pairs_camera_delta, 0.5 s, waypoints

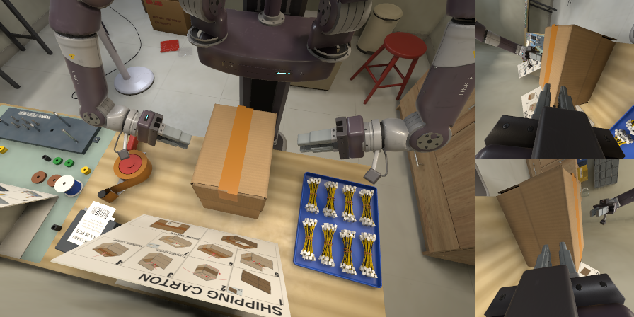R -147 -48 605, 90 32 29, 39 -36 -85, 20. L 159 -37 517, -88 7 46, 43 50 75, 19. Base. Camera 680, -1 -48 -88

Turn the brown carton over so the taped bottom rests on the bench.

R: position x=+19 y=+27 z=+31 rotation rx=-3.3 ry=+17.1 rz=-9.0 | L: position x=-20 y=+31 z=+57 rotation rx=+2.5 ry=-10.9 rz=+6.1 | base forward=+0 left=+0 turn_left=+0.0
